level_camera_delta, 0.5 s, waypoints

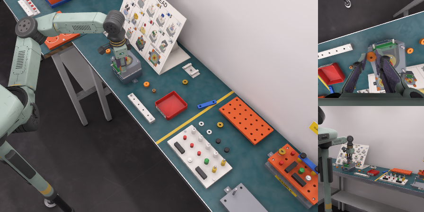R -187 1025 899, 0 100 0, -35 0 94, 23. Base. Camera 1144, -2 83 56, 100 3 0

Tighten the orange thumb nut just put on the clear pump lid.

R499500500500501500515 B500500500
